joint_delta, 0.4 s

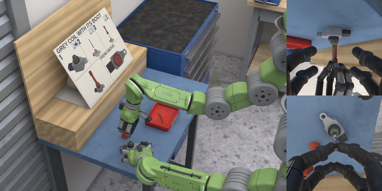R joints -4 20 25 60 139 116 69, 632 -167 107, 18 -2 -98, 24 97 3, 0, tips 18 -4 146, 18 11 145, -18 4 145, -18 -6 145. L joints -12 -10 52 42 74 -61 -148, 579 -82 94, 40 -77 -50, 89 46 0, 55, tips 19 35 147, 18 -36 146, -18 -35 146, -18 35 146. Torso joints 835. Camera 315 924 1241, 17 -75 -64, -98 -22 0

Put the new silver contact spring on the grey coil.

R500505487492510481511501t500524485i500464478m500468478r500533477 L500506497496500500500501t499500500i500499500m500499500r500501500
